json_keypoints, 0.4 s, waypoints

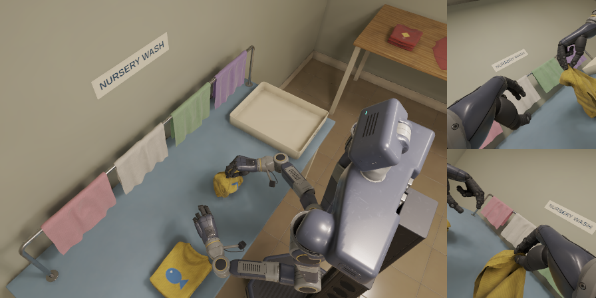R 509 -26 1009, 55 41 -73, 58 44 68, 0, tips 14 36 125, 23 47 125, 6 49 126, -10 43 56, -22 42 51. L 480 190 1006, 68 -42 -60, -51 32 -80, 37, tips 15 -21 124, 23 -73 125, 7 -73 125, -10 -40 66, -21 -39 59. Base. Camera 89 646 2218, 34 -51 -79, -81 -59 3
{"right": {"points": [443.0, -75.2, 1096.9, 503.0, -30.6, 1002.5, 514.7, -21.8, 1016.2], "thumb": [14.2, 36.1, 124.9], "index": [23.0, 47.4, 124.7], "middle": [5.6, 49.1, 126.4], "ring": [-10.0, 42.9, 55.9], "little": [-21.7, 41.5, 51.0]}, "left": {"points": [398.3, 240.5, 1078.4, 465.1, 198.7, 983.5, 494.2, 180.4, 1029.3], "thumb": [15.3, -20.7, 124.2], "index": [23.4, -72.8, 125.5], "middle": [6.5, -73.0, 125.0], "ring": [-9.8, -39.9, 66.4], "little": [-20.9, -39.3, 59.3]}, "base": [0.0, 0.0, 0.000]}

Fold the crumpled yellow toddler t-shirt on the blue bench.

{"right": {"points": [447.5, -86.4, 1150.1, 513.9, -46.3, 1058.1, 525.9, -38.7, 1072.2], "thumb": [17.0, 56.8, 117.1], "index": [20.5, 39.2, 121.1], "middle": [5.2, 38.1, 120.0], "ring": [-10.3, 42.5, 56.2], "little": [-21.3, 41.5, 51.0]}, "left": {"points": [390.9, 238.2, 1066.3, 460.0, 193.9, 974.1, 487.6, 176.1, 1021.4], "thumb": [14.8, -20.5, 124.3], "index": [23.4, -72.7, 126.0], "middle": [6.5, -73.0, 124.9], "ring": [-9.9, -39.9, 66.6], "little": [-21.2, -39.5, 59.7]}, "base": [-0.1, -0.1, 0.000]}
